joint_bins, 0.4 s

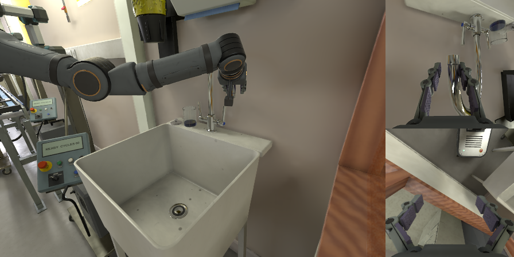R joints 27 111 135 123 -95 41, 307 -303 1219, 0 0 -100, 0 100 0, 106. L joints 62 10 40 -49 -81 70, 696 507 1094, 15 83 -54, -98 18 0, 38. Torso joints 771. Camera 631 -144 1227, -13 91 -40, 99 12 -6

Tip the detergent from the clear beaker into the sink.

131 125 129 128 125 130 255 75 129 224 155 100 92 222 128
